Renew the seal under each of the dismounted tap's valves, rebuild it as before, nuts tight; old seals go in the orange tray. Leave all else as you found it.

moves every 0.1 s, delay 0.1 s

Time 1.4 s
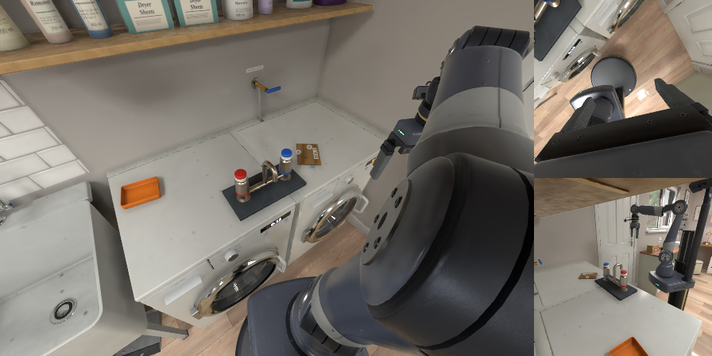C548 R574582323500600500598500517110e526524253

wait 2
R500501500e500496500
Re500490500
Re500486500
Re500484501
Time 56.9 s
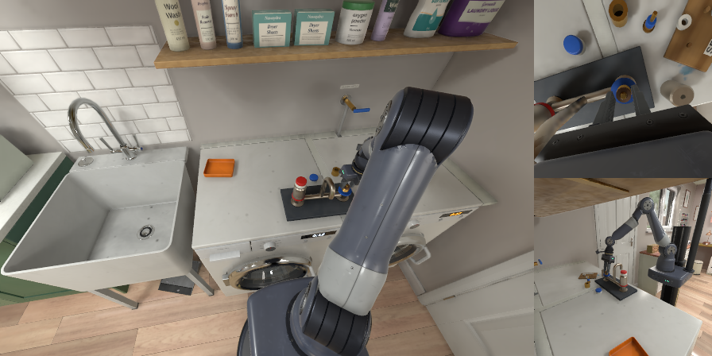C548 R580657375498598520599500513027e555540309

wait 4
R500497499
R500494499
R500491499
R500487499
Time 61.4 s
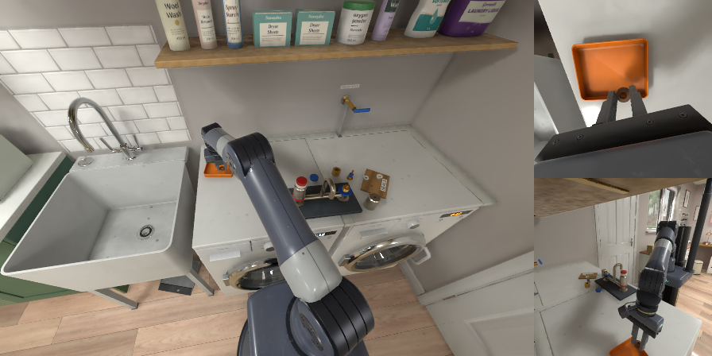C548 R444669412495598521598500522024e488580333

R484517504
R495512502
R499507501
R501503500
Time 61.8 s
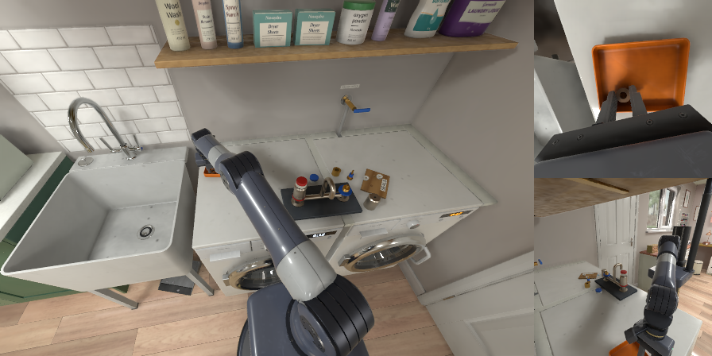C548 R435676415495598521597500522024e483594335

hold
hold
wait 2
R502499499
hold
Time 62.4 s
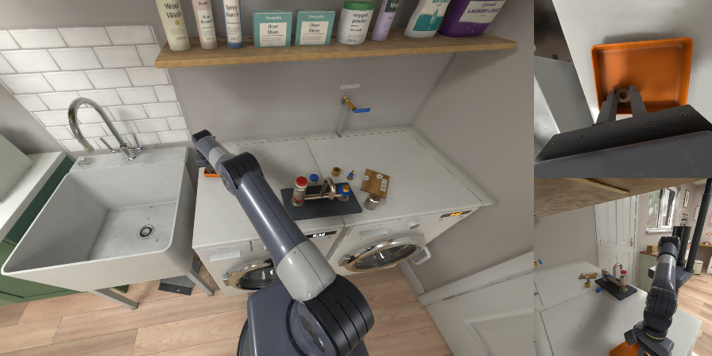C548 R435677415495598521597500522024e482594335

R502499499
hold
hold
R501499500500499500511
hold
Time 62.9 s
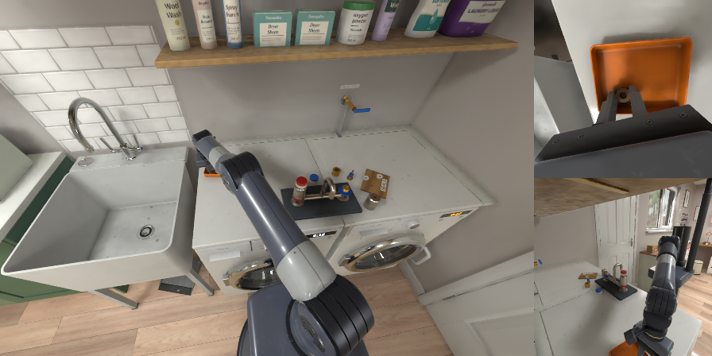C548 R435677415495598521597500522024e483594335

hold
hold
R501496499
R501486499
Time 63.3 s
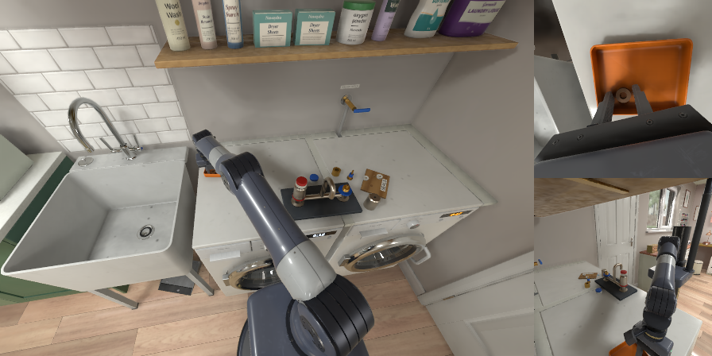C548 R435677415495598521597500523035e483594335

R501473499
R501462499
R503458498
R507456496500501500500
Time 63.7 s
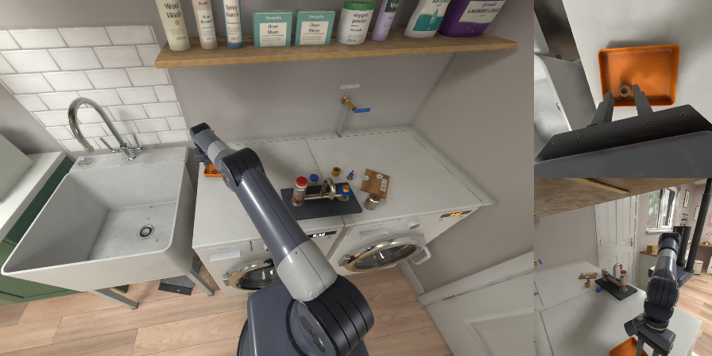C548 R435668415495598521597500523035e483589334

R515458493499501499522
R528466486498501499500
R540477481497501500500
R547483477497501500500
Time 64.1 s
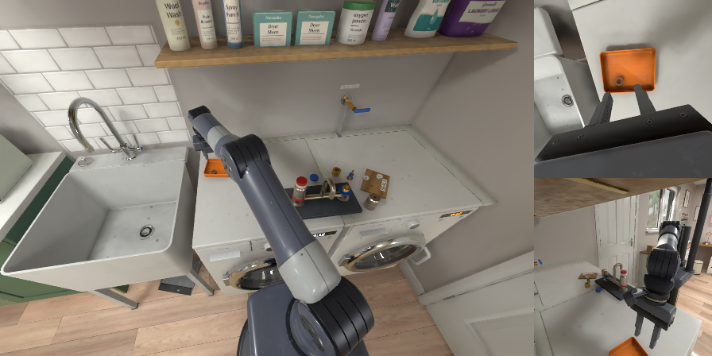C548 R442651412496598520598500522045e488574330

R550487476497501499500
R550488475497502499500
R549489476496502499500
R549489476496501499500
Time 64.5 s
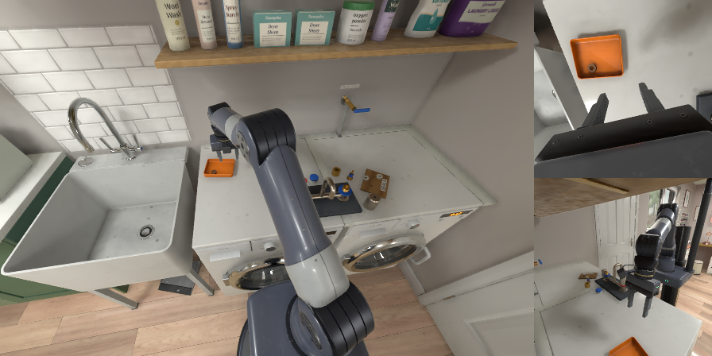C548 R462644402496599516598500520057e500555322

R549489476497501499500
R550489476497502499500
R549490476496502499500
R549490476496501499500
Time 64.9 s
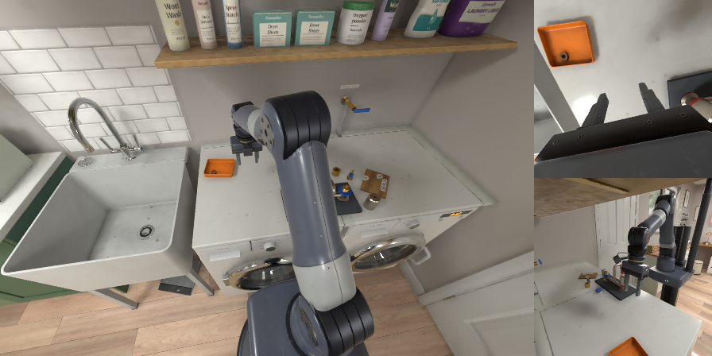C548 R483640391498599511598500518057e512543314

R550491475497501499500
R550493475497502499500
R550495476496502499500
R550498476496501499500
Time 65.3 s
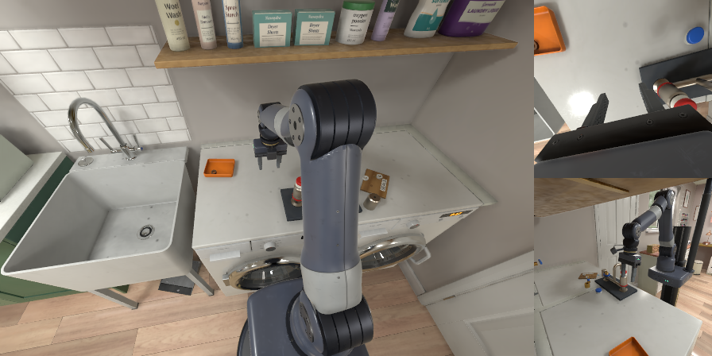C548 R505636381499600507599500516057e522535305

R549500476497501499500
R544500479497501499500
R537500482497501499500
R524501488
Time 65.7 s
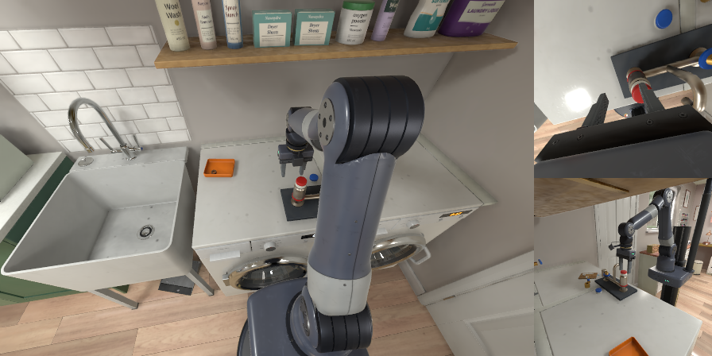C548 R525636371499600502599500514057e529532299

R513500493499501500500
hold
hold
R500500500
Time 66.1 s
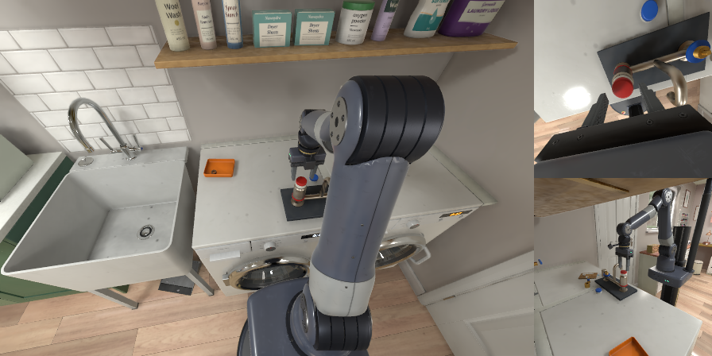C548 R532636367499600500599501513057e532531297

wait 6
R500500500
hold
R500500499
hold
R500505499
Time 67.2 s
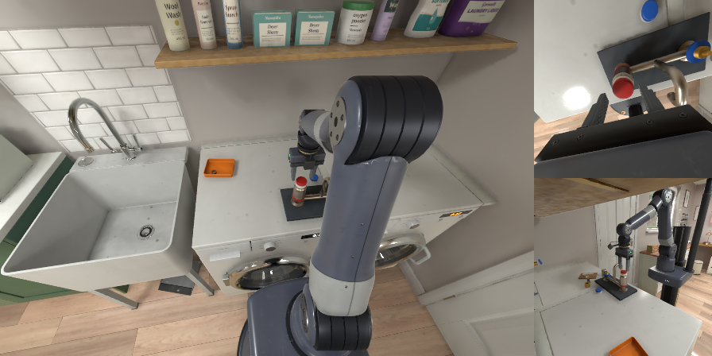C548 R532636368500600500599500513057e532531297

R500516500
R500521500
R500518500
R501511500
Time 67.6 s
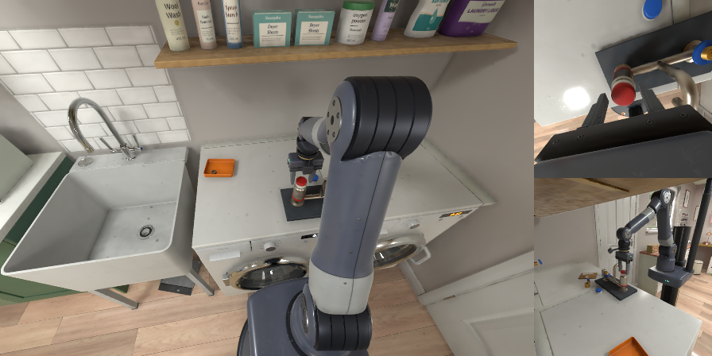C548 R532643368500600500599500513057e532532300

hold
hold
R500500499500500500472
R500500499
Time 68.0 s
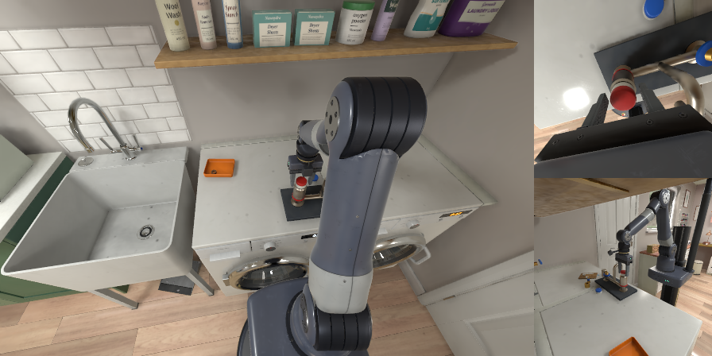C548 R532645368500600500599500513057e532533302

hold
hold
hold
hold
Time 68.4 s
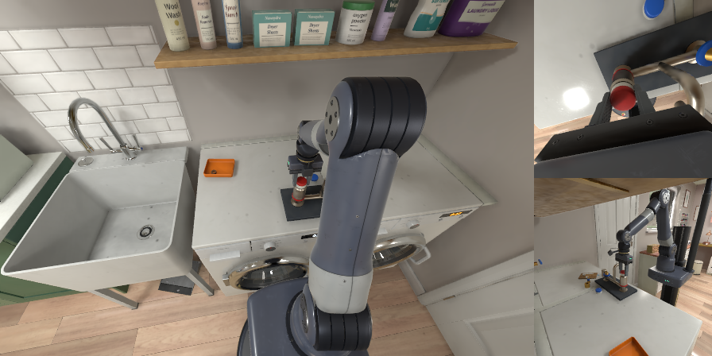C548 R532645368500600500599500513040e532533302

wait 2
R500497499
R500494499
R500491499
R500489499
R500491500
R500493500
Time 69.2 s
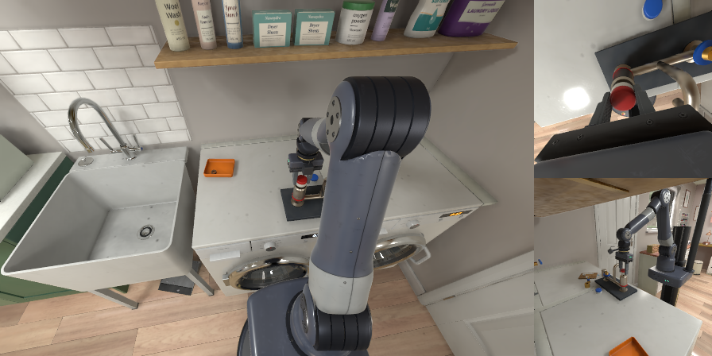C548 R532642368500600500599500513040e532532300

R501496499
R501498499
hold
hold
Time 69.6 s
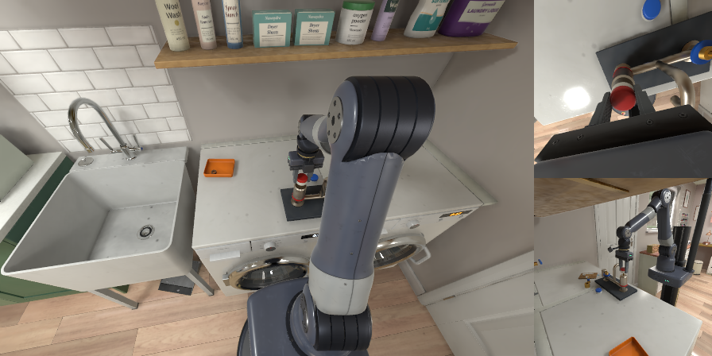C548 R532640368500600500599500513040e532532299

R497495506
R493492514
R487502525
R482515535
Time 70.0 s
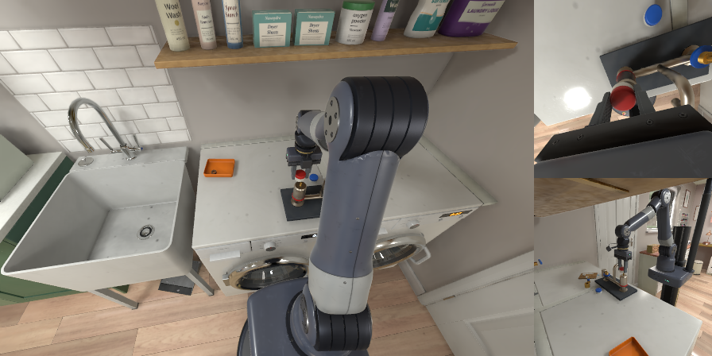C548 R530639372500600500599500513040e531533301

R481527538
R482535536501500500500
R485541530
R488546525
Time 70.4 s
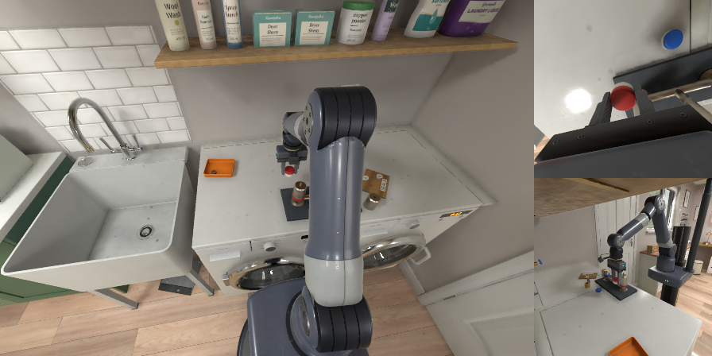C548 R522652388500600499599500513040e527543317

R491549519
R493549514
R496539508
R499527503
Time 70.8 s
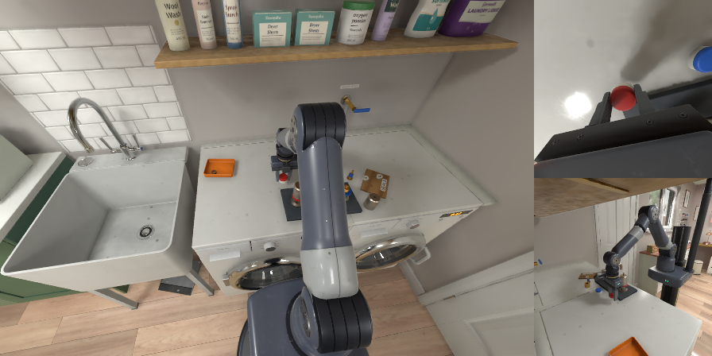C548 R518673396500600500599500513040e524557331

R500516500
R500509499
hold
hold
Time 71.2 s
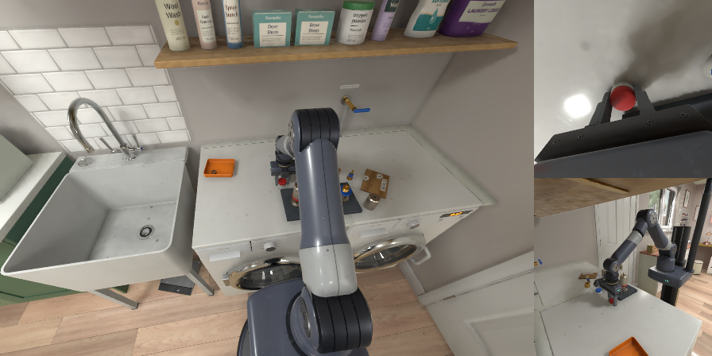C548 R517679396500600500599500513040e524562335

R501501499500500500511
hold
hold
R501499499
R501497499
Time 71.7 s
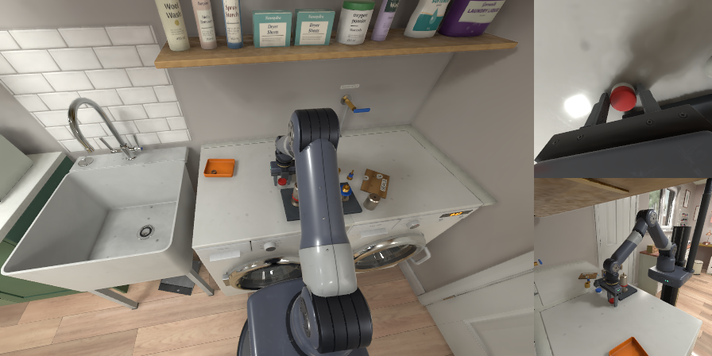C548 R517679396500600500599500513051e524562335

R501488499
R501476498
R503466493500501500500
R506460488500503500500
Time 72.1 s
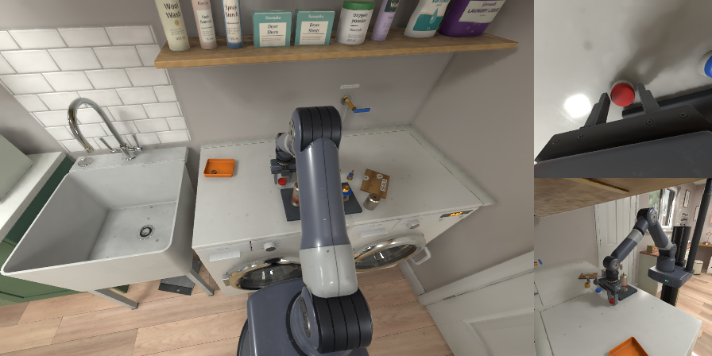C548 R518674396500600500599500513051e524559333

R510457482500505500500
R512457477500505500513
R513459473500506500500
R515462471499506500500
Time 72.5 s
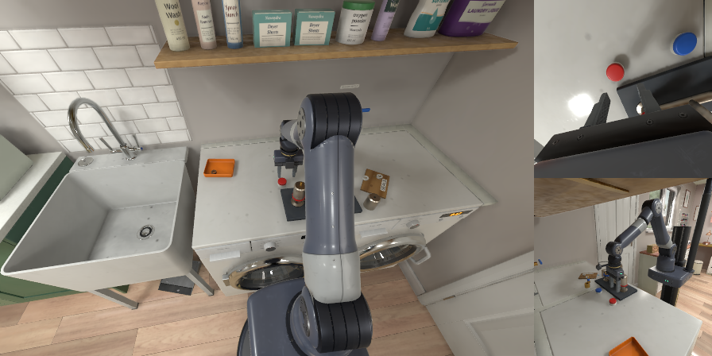C548 R521656389500600501600500507053e527546321

R517466467499506500500
R517471465500506500500
R516481467500505500500
R514492473499504500500
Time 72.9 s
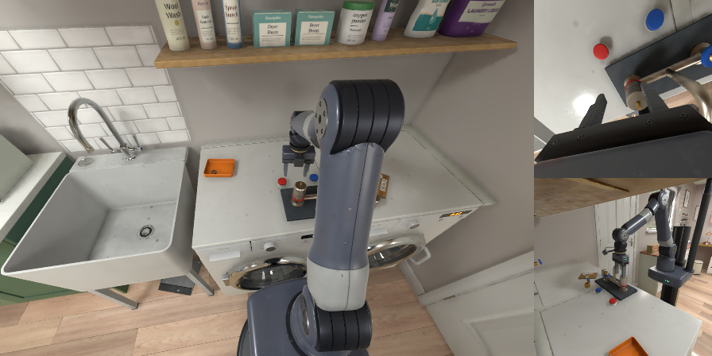C548 R528642375500600501600500497064e530535305

R509500484
R504504494500501500500
hold
hold
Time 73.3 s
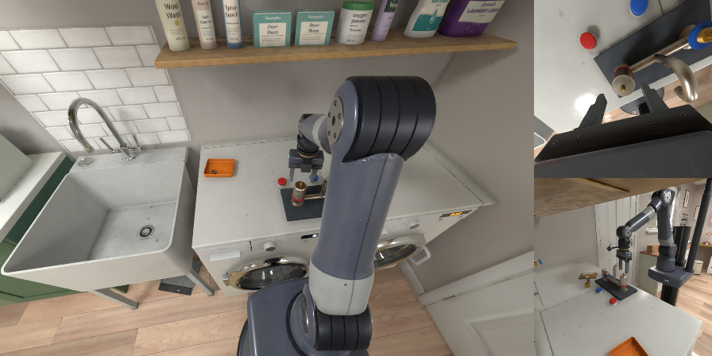C548 R532640368500600500600500494064e532532299

hold
hold
hold
R500511499
R500522499
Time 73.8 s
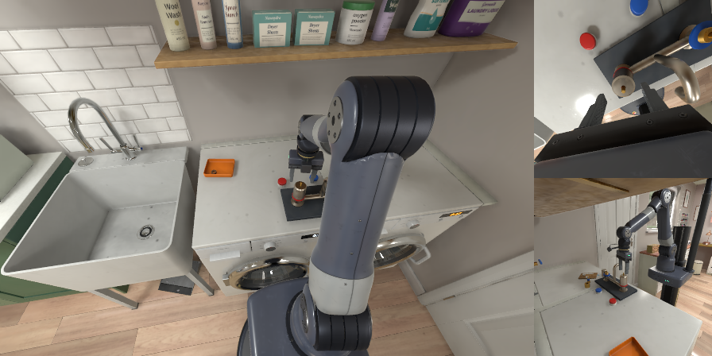C548 R532641368500600500600500493064e532532299

R500528500
R500529500
R501524499
R501515499
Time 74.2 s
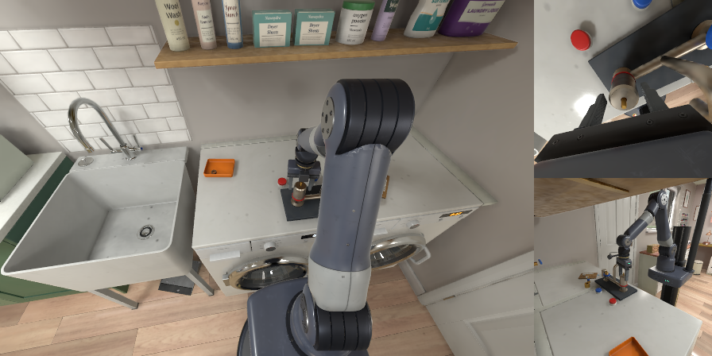C548 R532653368500600500600500493064e532535306

R500507499
R500502499
hold
R501499499500500500472
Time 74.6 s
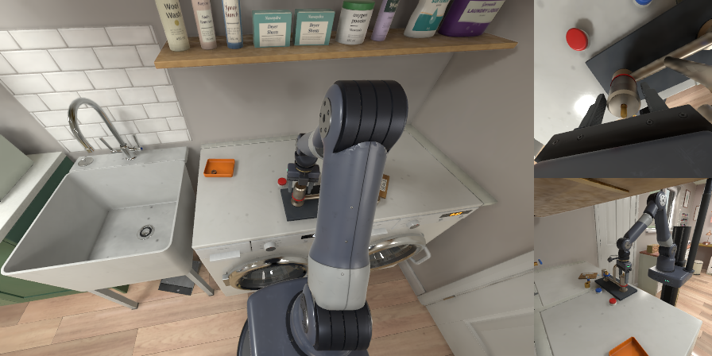C548 R532656368500600500600500493064e532537308

hold
hold
R500500500
hold
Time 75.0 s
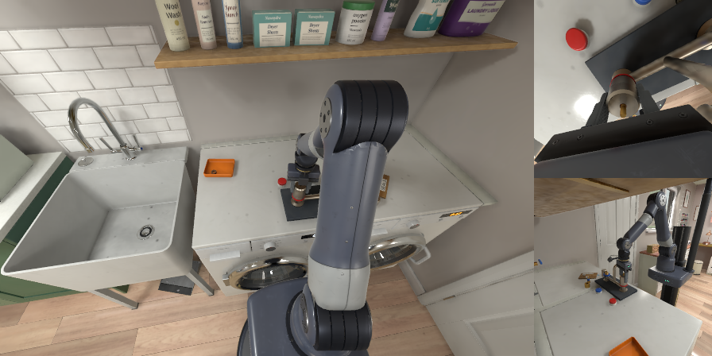C548 R532656368500600500600500493048e532537308

hold
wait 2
R500488499
R500475499
R500466499
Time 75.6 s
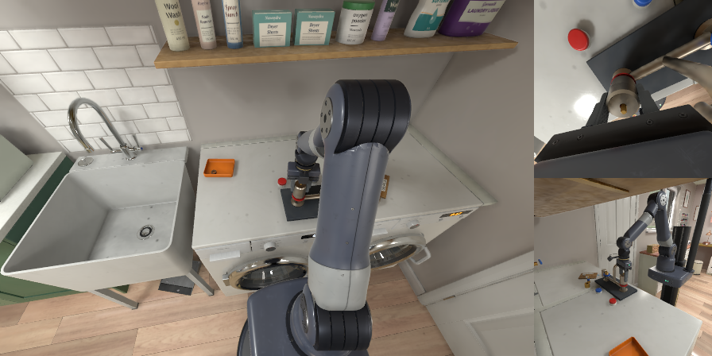C548 R532653368500600500600500493047e532536307

R501462499
R500460499
R498463499
R492474498500499500500
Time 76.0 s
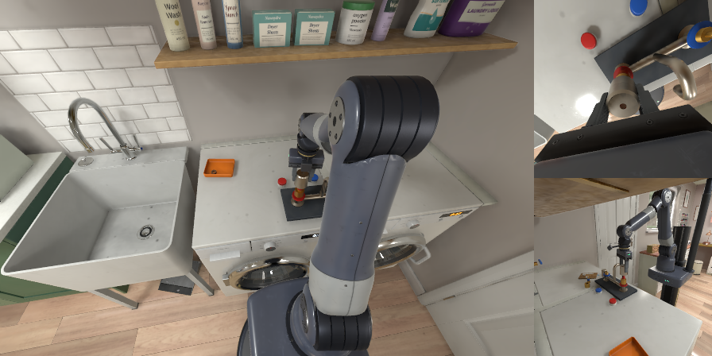C548 R531637368500600500600500493047e532531298

R485488496500498500500
R476507494500496500500
R470525493500494500500
R470537493500494500500
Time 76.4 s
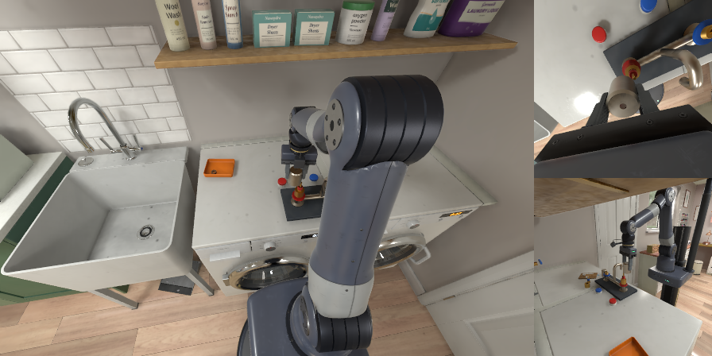C548 R523635366500600500600500498047e530530294

R471542494500494500500
R473545494500493500500
R475545494500494501500
R479544495500495501500
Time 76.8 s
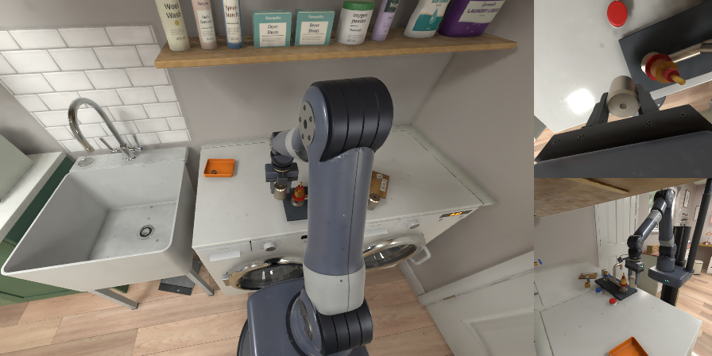C548 R511654363501600500600499508047e524534303

R484542496500496500500
R490534497
R496524498501499501500
R500514499
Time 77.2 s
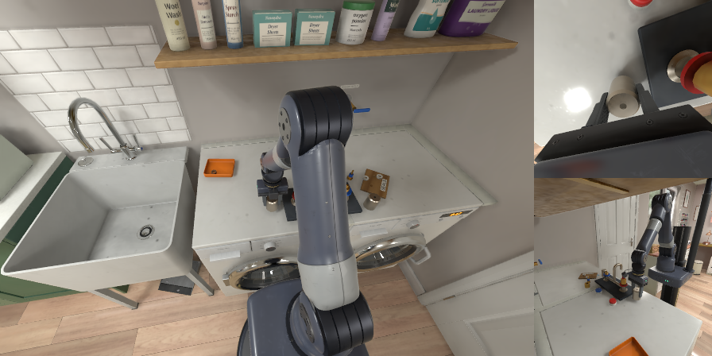C548 R505671362501600500599499512047e517542314

R501507500500500500500
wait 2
R501501499
hold
R501499500
hold
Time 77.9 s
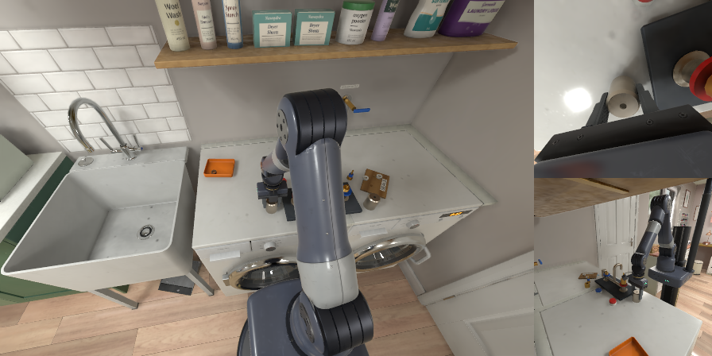C548 R504673362500600500599500513047e517544317

hold
R500499499
R500500499500500500511
hold
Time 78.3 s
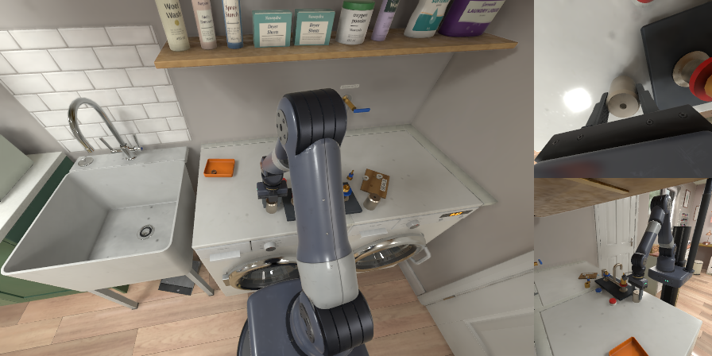C548 R504673362500600500599500513047e517544317

hold
hold
R501498499
R501489499
R501478499
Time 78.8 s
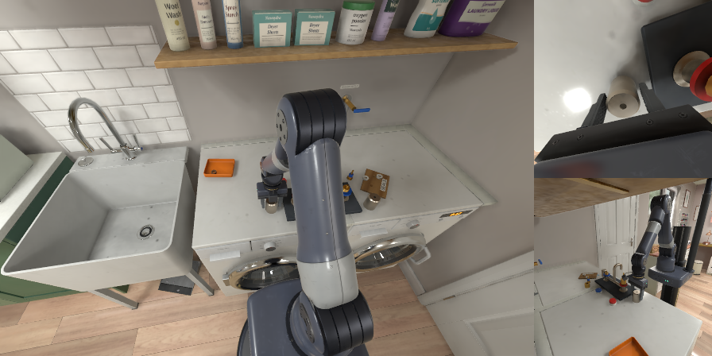C548 R504673362500600500599500513058e517544316

R503468499500506500500
R505463500500515500500
R509466501500529500500
R512474502500541500496
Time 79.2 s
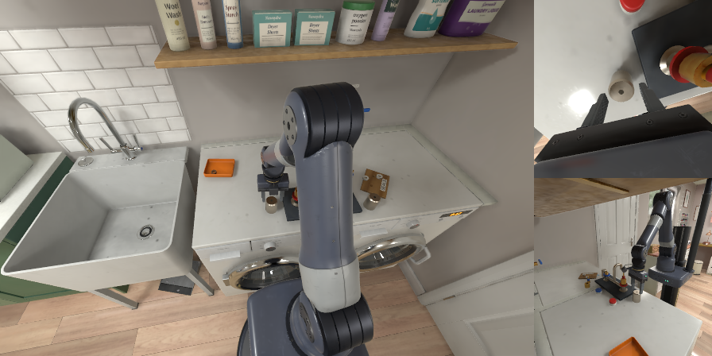C548 R505661362500600500600500502058e519538308

R514481502500547500500
R515484503500550500500
R515485503500551500500
R515486502500550500500
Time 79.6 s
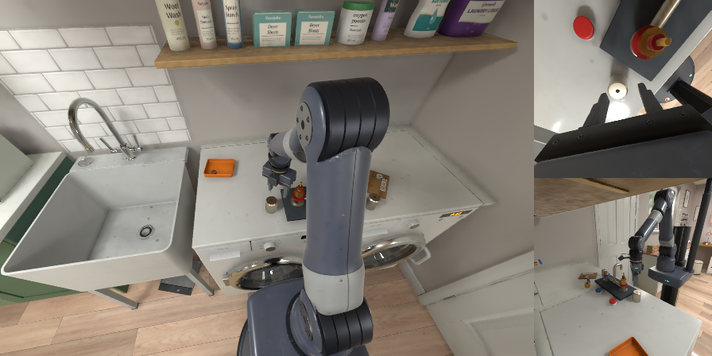C548 R511651363500600500579500439054e523534303

R515486502500550500500
R515487503500550500500
R515487503500550500500
R515487502500550500500
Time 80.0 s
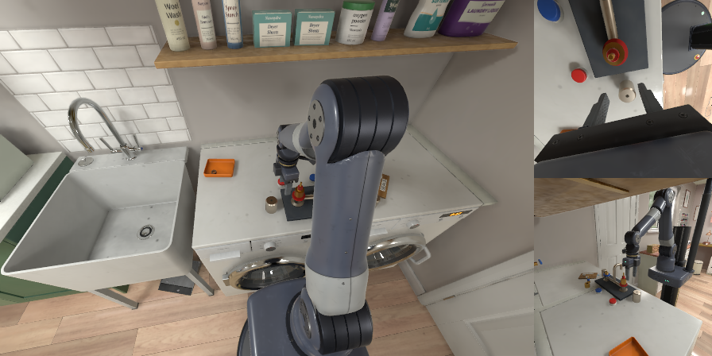C548 R517645365500600500515500401054e526533300

R516487503500550500500
R516488503500550499500
R516490503500550499500
R517492503501549500500
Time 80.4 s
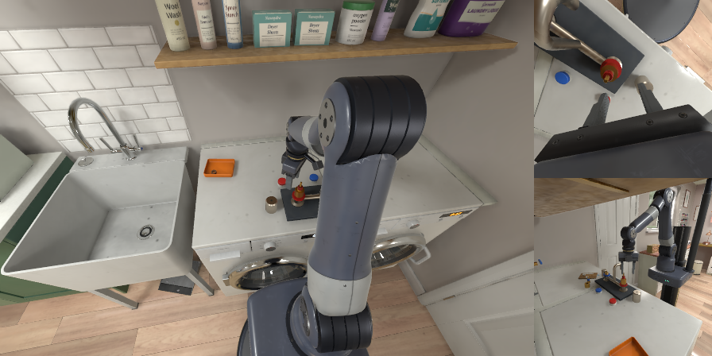C548 R524640366500600499443499418054e529531298

R517496503501544500500
R514501502500537500500
R509505502499524500500
R504507501500510500500
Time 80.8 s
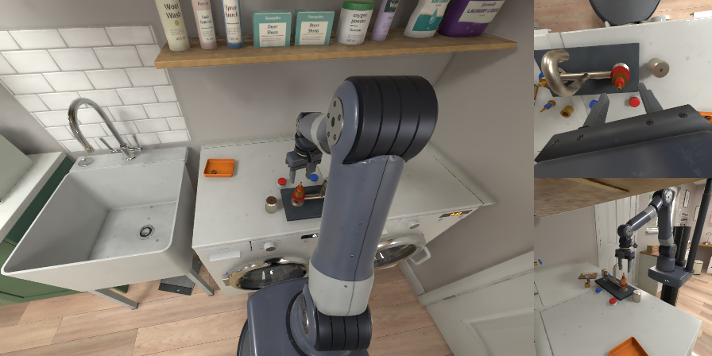C548 R531639368500600500405500470054e531531298

R502505500500503500500
hold
R500500499
hold
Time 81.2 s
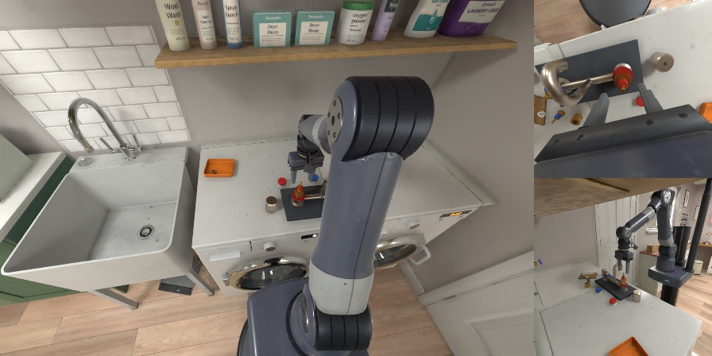C548 R532641368500600500402500479054e532532300

hold
hold
R500508500
R500517500
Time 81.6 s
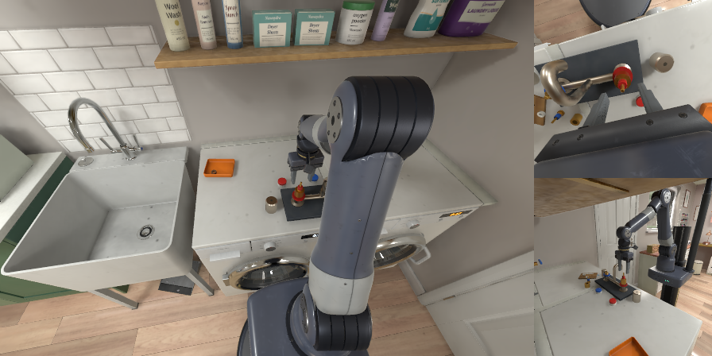C548 R532641368500600500402500479054e532532300

R501523499
R501525499
R500527499
R500525500
